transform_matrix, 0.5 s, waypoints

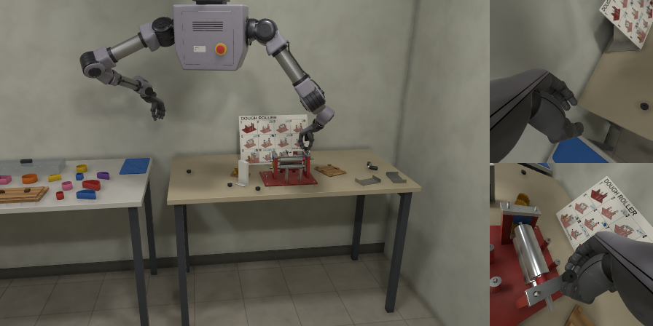R 351 -421 165, -1 -1 -100, 60 80 -2, 19, tips 15 30 124, 22 64 125, 5 64 125, -11 40 61, -27 38 56. L 318 385 311, 1 0 -100, -94 34 -1, 31, tips 15 -24 124, 23 -70 125, 5 -70 125, -13 -70 121, -33 -71 109. Base. Camera -1744 -383 822, 93 13 -34, 14 -99 0
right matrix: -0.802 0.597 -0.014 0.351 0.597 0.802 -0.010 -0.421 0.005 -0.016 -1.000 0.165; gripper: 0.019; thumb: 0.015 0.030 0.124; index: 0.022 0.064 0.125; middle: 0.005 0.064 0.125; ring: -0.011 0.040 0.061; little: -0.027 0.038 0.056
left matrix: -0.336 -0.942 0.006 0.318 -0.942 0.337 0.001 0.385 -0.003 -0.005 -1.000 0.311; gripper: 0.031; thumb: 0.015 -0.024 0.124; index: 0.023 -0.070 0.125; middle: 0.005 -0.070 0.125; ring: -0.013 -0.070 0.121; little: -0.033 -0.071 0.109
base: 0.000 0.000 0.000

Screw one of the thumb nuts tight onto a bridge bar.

right matrix: 0.082 0.997 -0.009 0.352 0.997 -0.082 -0.001 -0.421 -0.001 -0.009 -1.000 0.165; gripper: 0.004; thumb: 0.016 0.044 0.120; index: 0.021 0.056 0.123; middle: 0.005 0.057 0.123; ring: -0.011 0.041 0.057; little: -0.027 0.039 0.052
left matrix: -0.336 -0.942 0.007 0.318 -0.942 0.336 0.003 0.385 -0.005 -0.005 -1.000 0.311; index: 0.022 -0.070 0.125; middle: 0.005 -0.069 0.125; ring: -0.012 -0.070 0.121
